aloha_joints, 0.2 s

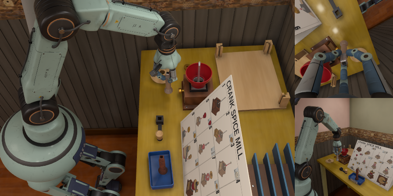R joints -28 10 106 -6 55 -94, 379 203 946, -1 0 -100, -57 82 1, 15, tips 0 -15 147, 13 7 147, -14 8 147. Torso joints 184. Base. Camera 484 -588 1925, -14 57 -81, 99 12 -8
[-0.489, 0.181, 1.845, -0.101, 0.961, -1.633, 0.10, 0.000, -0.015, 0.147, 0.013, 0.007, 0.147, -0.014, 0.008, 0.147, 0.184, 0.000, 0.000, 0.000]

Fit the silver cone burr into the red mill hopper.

[-0.495, 0.149, 1.733, -0.095, 1.105, -1.715, 0.00, 0.000, -0.002, 0.140, -0.004, -0.001, 0.137, 0.003, -0.003, 0.136, 0.184, 0.000, 0.000, 0.000]
